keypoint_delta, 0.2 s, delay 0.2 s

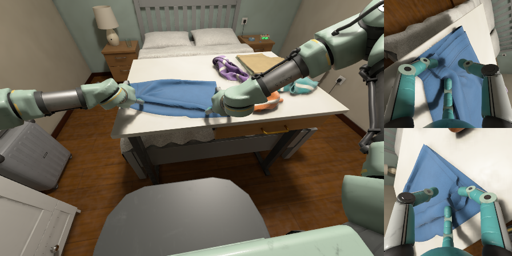R 106 396 493, -10 65 75, 9 76 -65, 46, tips 0 -30 146, 27 16 146, -27 16 146. L -278 397 547, -11 61 78, -8 -79 61, 47, tips 0 31 146, 27 -15 145, -27 -16 146. Base. Head -8 48. Camera 1259, 0 75 67, 100 0 0

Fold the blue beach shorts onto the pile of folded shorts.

R502499500503502498501496504t500500500i499500501m501499500 L496499498500495504501506496t500499500i506495502m498499501 B500500500 E500500
